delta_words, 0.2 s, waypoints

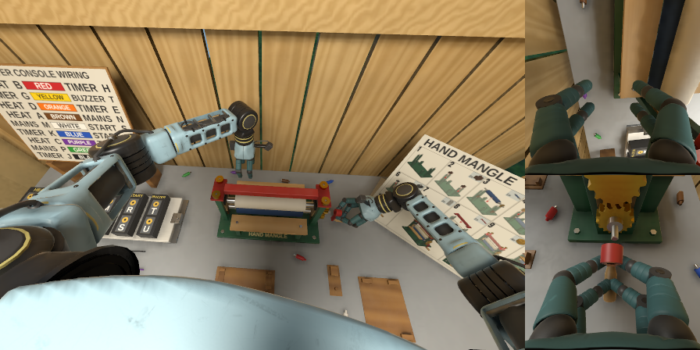R 291 694 276, -68 73 3, 4 0 100, 9, tips 19 -13 129, 19 11 129, -19 1 128, -19 -7 127. L -59 596 422, -1 99 -11, -7 -11 -99, 53, tips 18 35 131, 19 -35 131, -19 -35 131, -19 35 131. Base. Camera 1548, 0 84 55, 100 0 0

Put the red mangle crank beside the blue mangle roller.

R left 4 down 2 away 2 cw 2 tipleft 1 close 9t499527484i500461468m500465468r500534473 L right 0 close 1t500500500i500500500m500500500r500500500 B500500500
